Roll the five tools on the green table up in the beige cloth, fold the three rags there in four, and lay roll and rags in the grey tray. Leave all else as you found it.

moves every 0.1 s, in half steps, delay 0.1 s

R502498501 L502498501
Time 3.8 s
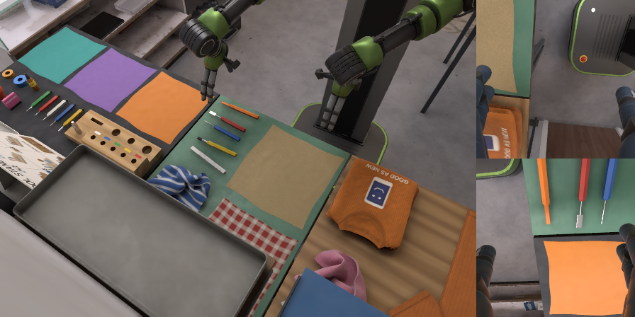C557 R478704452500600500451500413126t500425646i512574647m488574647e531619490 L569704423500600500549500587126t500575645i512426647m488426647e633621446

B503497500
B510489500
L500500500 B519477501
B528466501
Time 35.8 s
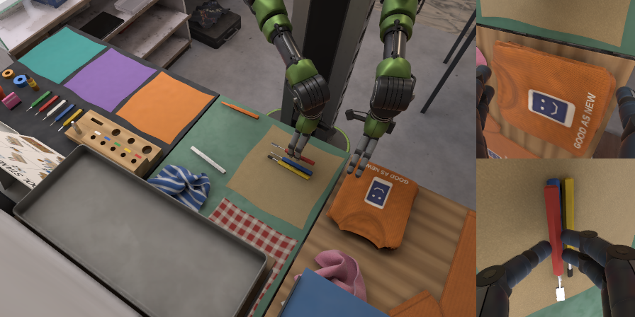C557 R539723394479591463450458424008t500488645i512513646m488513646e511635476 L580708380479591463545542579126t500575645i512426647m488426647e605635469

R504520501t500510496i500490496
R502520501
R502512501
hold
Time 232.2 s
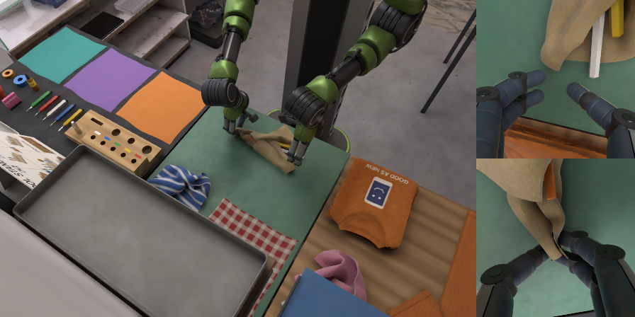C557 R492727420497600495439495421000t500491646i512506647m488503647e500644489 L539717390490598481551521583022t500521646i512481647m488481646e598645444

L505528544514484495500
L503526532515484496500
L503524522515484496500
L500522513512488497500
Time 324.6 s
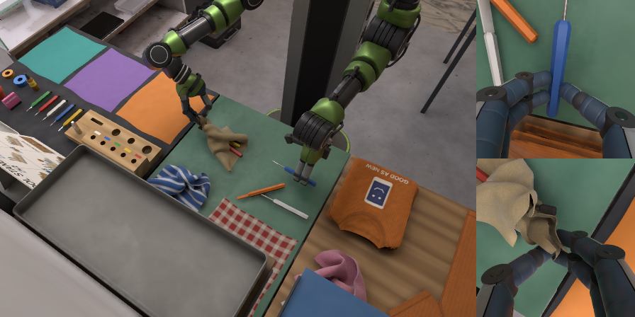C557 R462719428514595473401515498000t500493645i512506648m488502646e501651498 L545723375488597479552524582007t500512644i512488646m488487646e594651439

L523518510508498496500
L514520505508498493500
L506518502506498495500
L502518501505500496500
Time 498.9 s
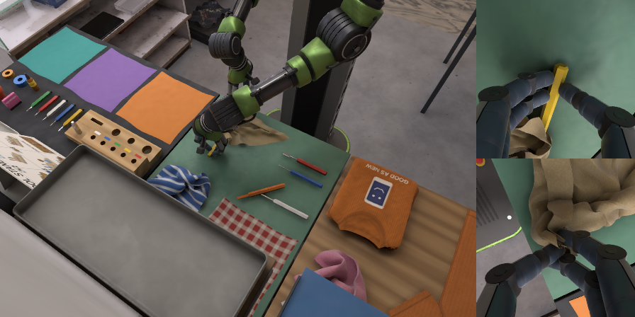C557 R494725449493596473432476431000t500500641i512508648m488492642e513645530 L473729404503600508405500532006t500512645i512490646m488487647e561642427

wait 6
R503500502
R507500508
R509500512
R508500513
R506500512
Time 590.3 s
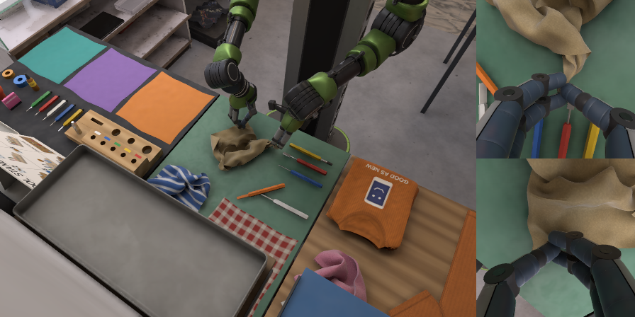C557 R496726428495599487413489452000t500496644i512501646m488501646e505651508 L524717400465593488546529584000t500514643i512502645m488506643e601651447

R479470511483488502500 L497488500494498495500
R479470511484488501500t500507498i500496498m500496498 L496488499494498495500
R474468511485488504500 L496486499492498497500
R471466508486486505500t500506498i500497498m500497498 L494486501492498497500
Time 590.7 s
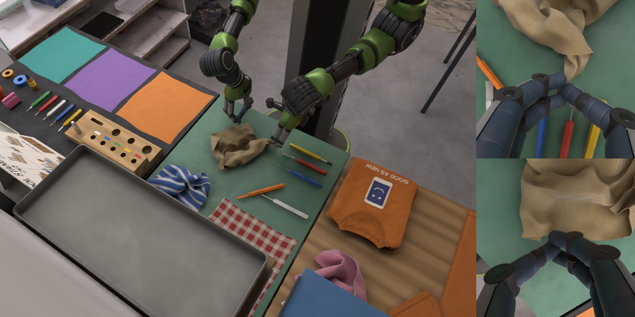C557 R492721430495597477417484447000t500496645i512502647m488502646e507650513 L523715400467593484546531583000t500514643i512502645m488506643e601651447

R464464505487486508500t500501500i500500499m500500499 L493484502492498497500
R459462504488484509500t500499500i500501500m500501500 L493482502492498497500
R453460502488484509500 L492478501492498497500
R454462501488486509500t500501500i500499500m500499500 L492478501492498497500
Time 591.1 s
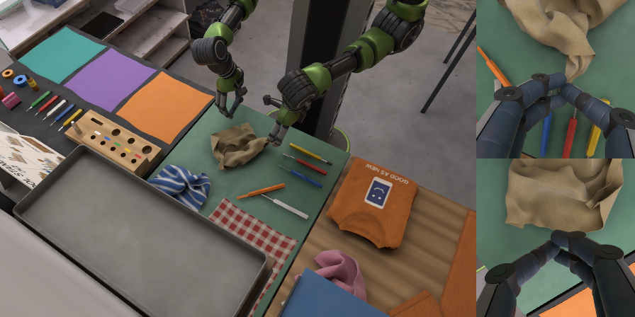C557 R485714430494595469423476441000t500495645i512504647m488504646e510650515 L522712400470593479546534582000t500514643i512502645m488506643e601651447

R467472500491490506500i500498499m500498499 L494484501494498498500
hold
Rt500500499i500499499m500499499
Rm500499500
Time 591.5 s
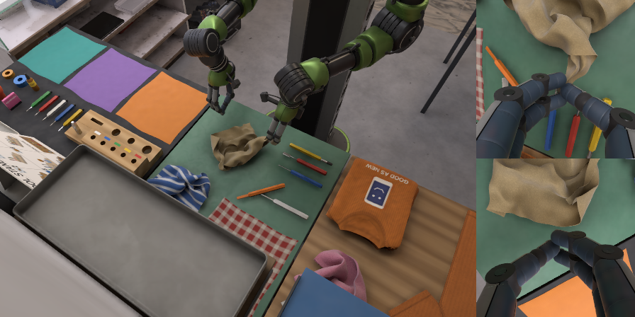C557 R480711430493593465426472439000t500495645i512504647m488504646e511650515 L521710399471593476545535582000t500514643i512502645m488506643e601651446

hold
Rt500502499i500498499m500498499
hold
Ri500498499m500498499
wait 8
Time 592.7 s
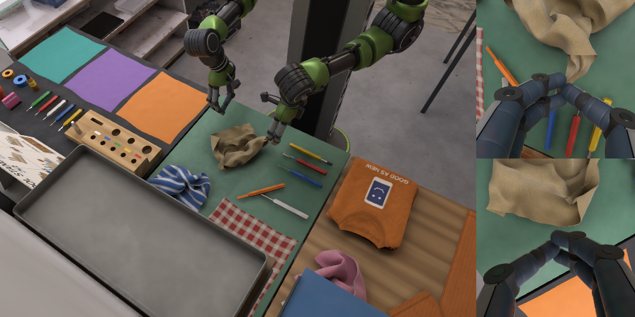C557 R480711430493593465426472439000t500495644i512504646m488504646e511650515 L521710399471593476545535582000t500514643i512502645m488506643e601651446

hold
hold
hold
hold
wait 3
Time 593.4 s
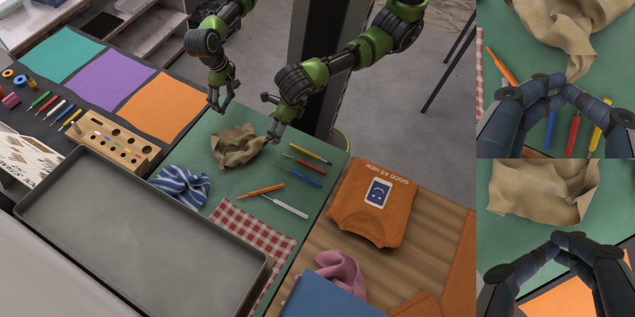C557 R480711430493593465426472439000t500495644i512504646m488504646e511650515 L521710399471593476545535582000t500514643i512502645m488506643e601651446

R504500501502500501500
R513508500504506501500t500499500i500501500m500501500 L504500501500502503500
R525516497507512500500t500487501i500513501m500513501 L507500500502502504500
R534522495510516500500t500475502i500520501m500520501 L508502499504502505500
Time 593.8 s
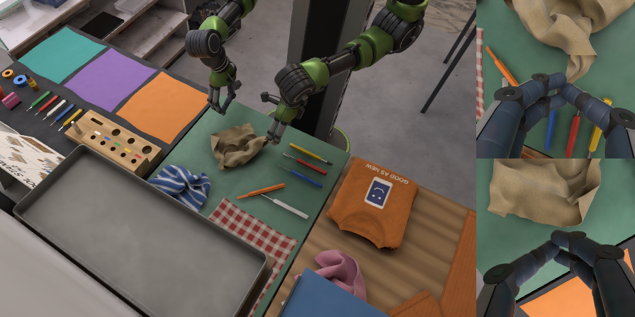C557 R482712430492594468425473440000t500493645i512506646m488506646e510650515 L521710399470592477546535582000t500514643i512502645m488506643e601651447

R539522495512516501500t500474501i500526500m500526500 L510502497504502505500
R538524496512516501500 L510502497502502507500
R538524496512518501500 L511502498502502507500
R538524496510518500500 L510502500502502507500
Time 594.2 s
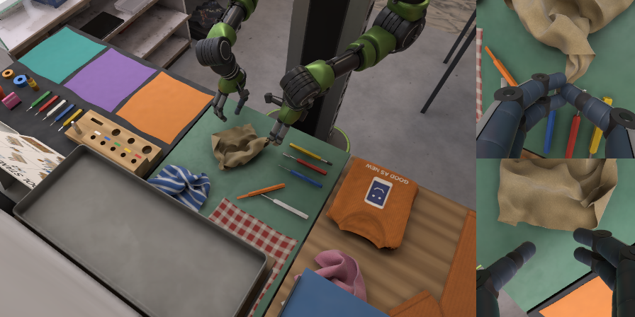C557 R488717429488596475419476446045t500468646i512530647m488530647e507650515 L523711399466592479545536582000t500514643i512502645m488506643e603651448

R538524496510518500500i500502500 L510502500504504505500
R538524496510516500500 L511502498
R536522495510516500500 L510502497502502504500
R525514497
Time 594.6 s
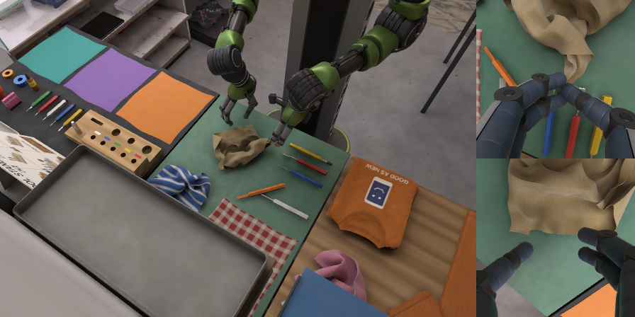C557 R495721428485597483414479454047t500467646i512531647m488532646e505650513 L524711398463591481546535582000t500514643i512502645m488506643e604651449

R513506500503506500500
hold
hold
hold
R513508492505502496500
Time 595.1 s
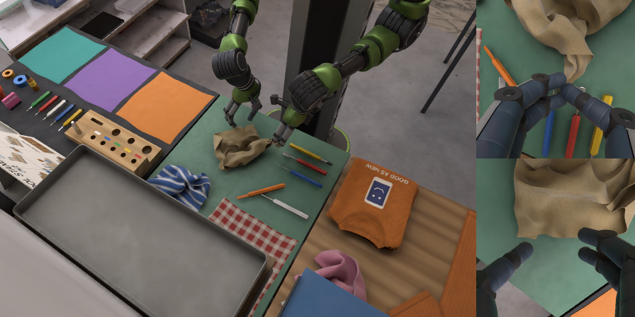C557 R496722428485598485413480456047t500467646i512532647m488532646e504650512 L524711398462591481545536582000t500514643i512502645m488506643e604651449

R524516485510504493500
R529520479514504488500
R523520483512504487500 L502500501
R514520488511504488500
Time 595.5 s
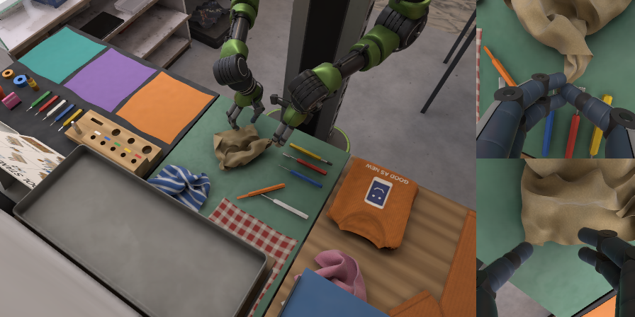C557 R500725425489599491411486456047t500467646i512532647m488532646e503651505 L524711398462591481545536582000t500514643i512502645m488506643e604651449

R508518493509502492500
R505516496
R503516500504500495500
R503516500504500495500
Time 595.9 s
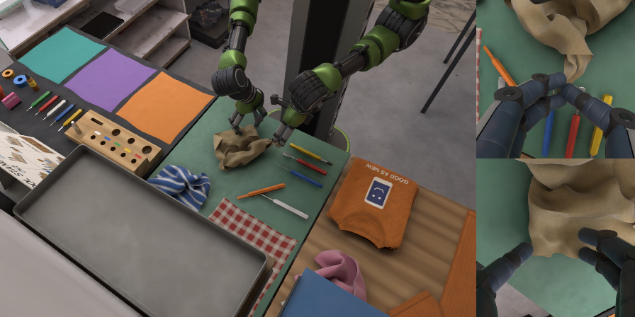C557 R501728424494600496410493457047t500467646i512532647m488532646e502651501 L525711398462591481545536582000t500514643i512502645m488506643e604651449

R501514498504500495500
hold
R500506500501500498500
hold
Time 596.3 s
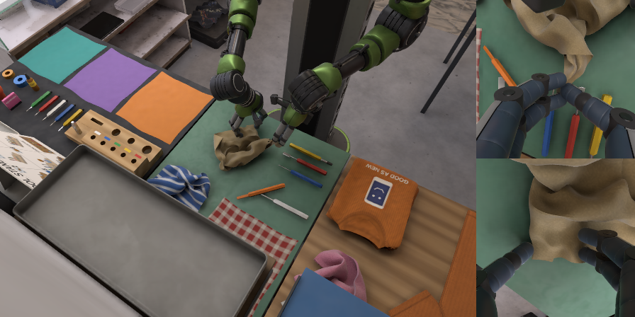C557 R501729424497600498410496456047t500468645i512532647m488532646e502651499 L525711398462591481545536582000t500514643i512502645m488506643e604651449

Rt500498500
hold
Rt500503500i500496500m500496500
Rt500504501i500495500m500495500
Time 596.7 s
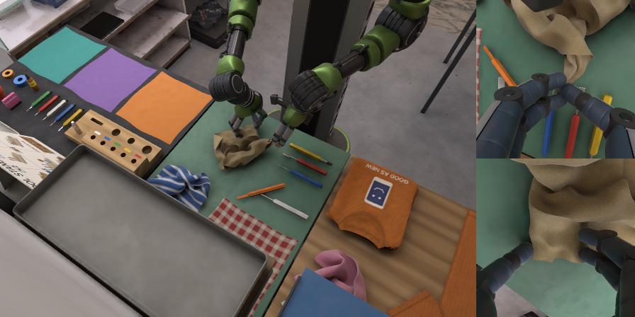C557 R501730424497600499410497456047t500468645i512532647m488532646e502651499 L525712398462591481545536582000t500514643i512502645m488506643e604651449

R502504501
Ri500495500m500495500
Rt500505500i500495500m500495500
Rt500505500i500495500
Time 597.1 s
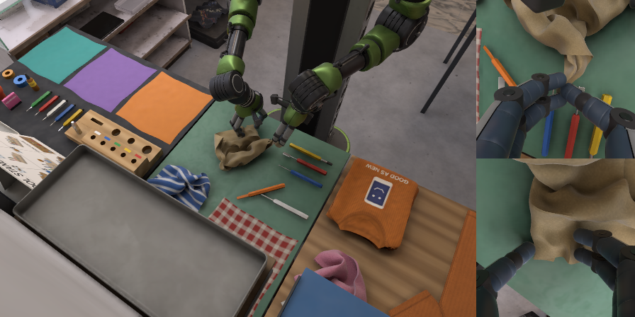C557 R502729424497600499410497456039t500470646i512526646m488526646e502651499 L525711398462591481545536582000t500514643i512502645m488506643e604651449

Ri500495500m500495500
Rt500505500i500495500m500495500
Rt500505500i500495500
Rt500505500i500495500m500495500
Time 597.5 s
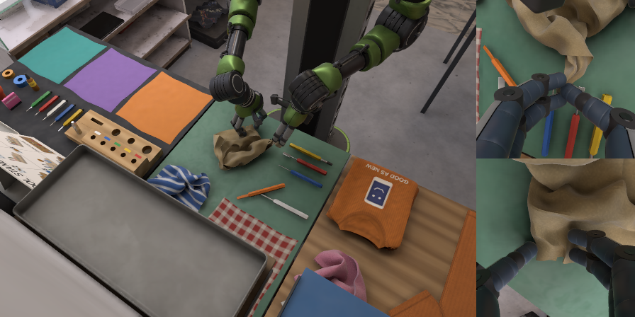C557 R502729424498600499410497456030t500473645i512519646m488520646e502651499 L525711398462591481545536582000t500514643i512502645m488506643e604651449

Rt500505500i500495500m500495500
Rt500505500i500495500
Rt500505500i500495500m500495500
Rt500505500i500495500m500495500
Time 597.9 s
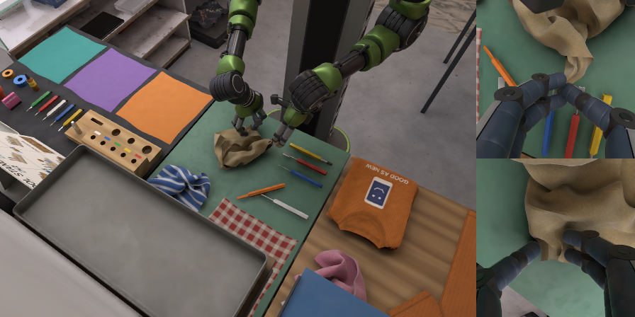C557 R502729424497600499410497457021t500476645i512514647m488515646e502651499 L525711398462591481545536582000t500513643i512502645m488506643e604651449

Rt500505500i500495500m500495500
Rt500505500i500495500m500495500
Rt500505500i500495500m500495500
Rt500505500i500495500m500495500
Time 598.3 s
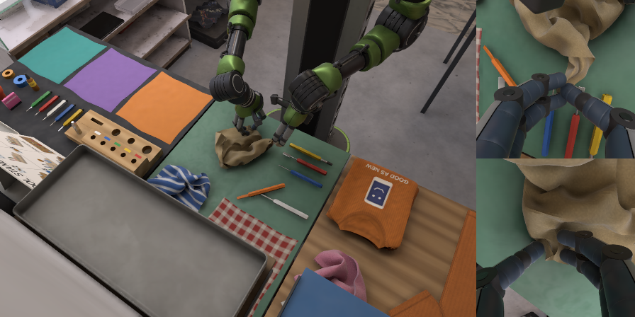C557 R502729424497600499410497457012t500480645i512509647m488510647e502651499 L525711398462591481545536582000t500513643i512502645m488506643e604651449

Ri500495500m500495500
Rt500505500i500494500m500495500
Ri500494500m500495500
Rt500505500m500494500
Rt500506499
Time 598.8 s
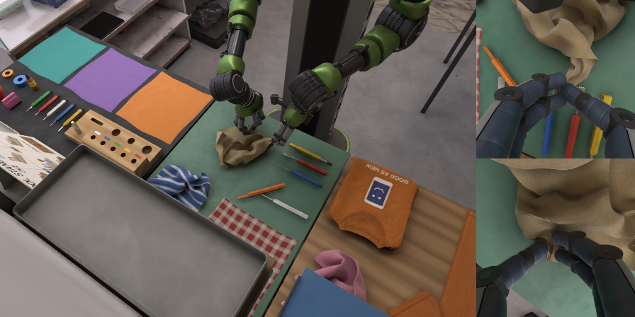C557 R502729424497600498410496457004t500483646i512504648m488504648e502651499 L525711398462591481545536582000t500513643i512502645m488506643e604651449

Rt500505498i500495498m500496498
Rt500511496i500490496m500492496
Rt500516493i500486493m500488493
Rt500517493i500486493m500487494
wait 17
R495498506494498501500
R490488510489494502500
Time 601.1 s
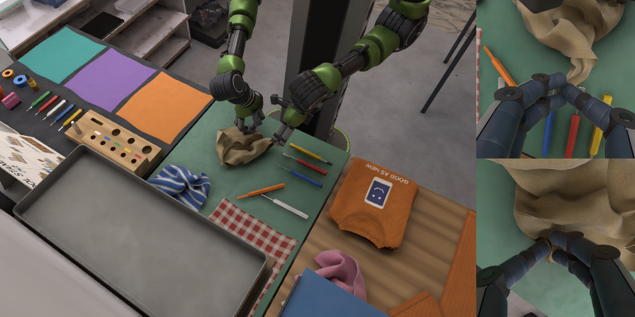C557 R501729423496600498410496457001t500484645i512502647m488502647e502651499 L525711398462591481545536582000t500513643i512502645m488506643e604651449

R485482514483492502500
R485476514483492502500
R485474514483492502500
R485474514483492502500
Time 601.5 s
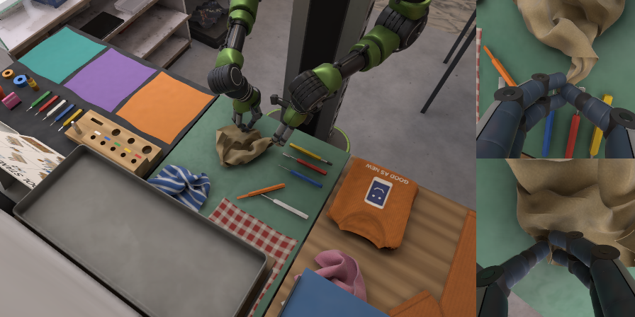C557 R499727425496599490412492454000t500485645i512502647m488503647e503651505 L525711398462591481545536582000t500513643i512502645m488506643e604651449

R485474514483492502500
R486476509483492502500
R490482507
R495492504493498502500
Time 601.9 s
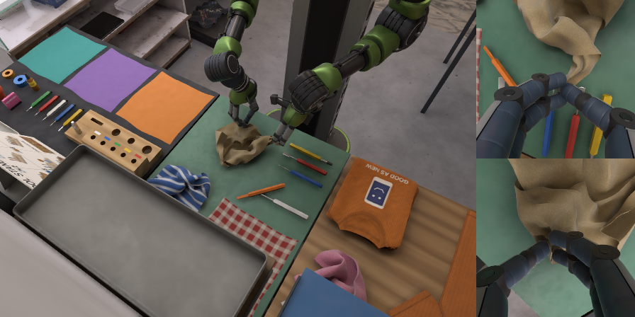C557 R497722426496598480414486451000t500486645i512502647m488503647e505651511 L525711398462591481545536582000t500513643i512502645m488506643e604651449

R500498503
hold
hold
hold
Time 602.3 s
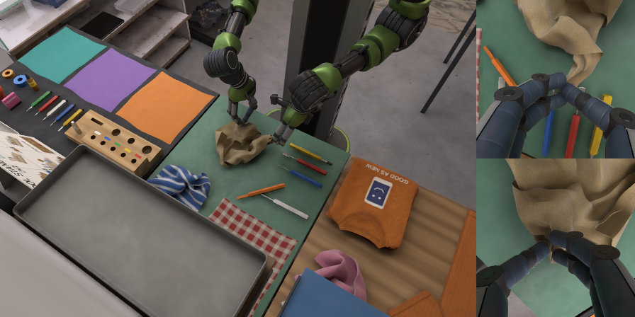C557 R496721427495597477415484450000t500486645i512502647m488503647e506650513 L525711398462591481545536582000t500513643i512502645m488506643e604651449

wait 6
R487478500496496502500 L496486502497500500500
R474456498491492506500 L492474501496500499500
R462440497487488508500 L484464501493498500500
R461436495486488509500 L484462498493498500500
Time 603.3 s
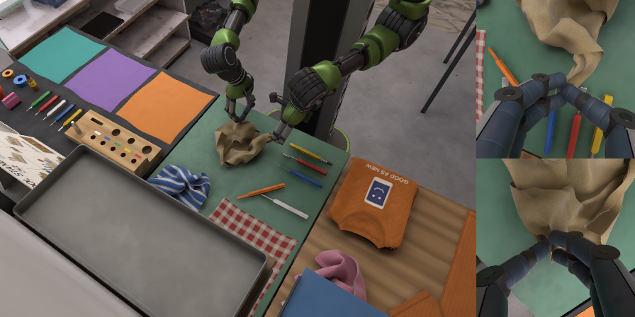C557 R492716426494596473417480448000t500486645i512502647m488503647e507650514 L523708398463590479545537581000t500513643i512502645m488506643e604651449

R462438494486488509500 L484460498491498498500
R463438492486488509500 L484458495491498498500
R463438489486488509500 L485458494491498498500
R464438488486488512500 L486458492490498500500
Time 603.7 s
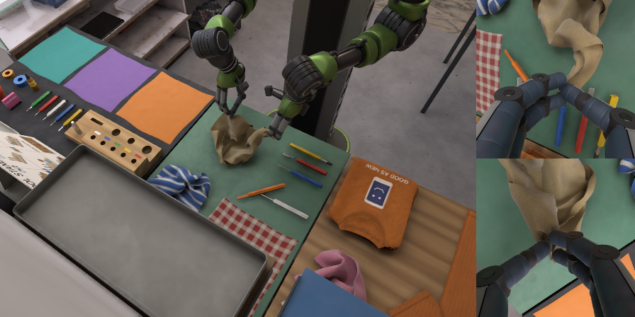C557 R486706425492593465422472445000t500486645i512502647m488503647e508650515 L521702397464590475545540580000t500513643i512502645m488506643e603651448

R465438483486490512500 L487456490488498503500
R466438482485492514500 L487454488485498506500
R466440479484494515500 L484452485484498508500
R464440478482494517500 L483452482482498507500
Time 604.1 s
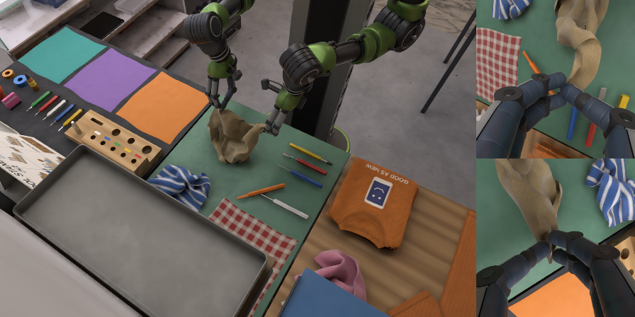C557 R479694421487588455428460443000t500486645i512502647m488503647e509650514 L518694395462586467542548577000t500513643i512502645m488506643e602651447

R464440475484494515500 L483450480482498507500
R464440475484494515500 L483448477482500507500
R467440475485494514500 L483448477484500508500
R468440476485492514500 L483446477485500506500
